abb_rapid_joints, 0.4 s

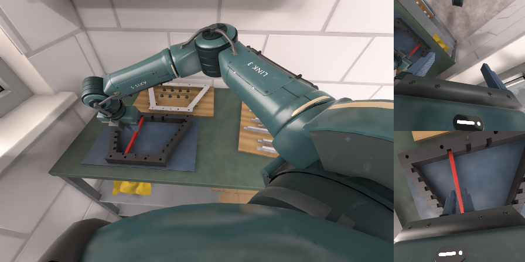R joints 97 13 -110 80 -100 78 108, 553 -77 67, 27 -22 -94, -62 -78 1, 16. L joints 134 48 -108 105 122 -98 55, 398 214 311, 0 0 -100, 0 100 0, 110. Torso joints 394. Base. Head -35 47. Camera 95 -45 472, 56 -39 -73, -57 -82 0
T_ROB_R: MoveAbsJ [96.8,13.4,-110.4,80.3,-99.9,78.4,107.8], vmax, fine, tool0;
T_ROB_R: g_MoveTo 15.8;
T_ROB_L: MoveAbsJ [134.0,47.8,-108.1,105.2,121.7,-97.6,54.9], vmax, fine, tool0;
T_ROB_L: g_MoveTo 110.0;
Set_torso [394.0];
Set_base [0.0,0.0,0.0];
Set_head [-35.0,47.0];

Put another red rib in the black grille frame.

T_ROB_R: MoveAbsJ [102.5,31.4,-111.9,101.1,-102.8,76.2,99.6], vmax, fine, tool0;
T_ROB_R: g_MoveTo 25.1;
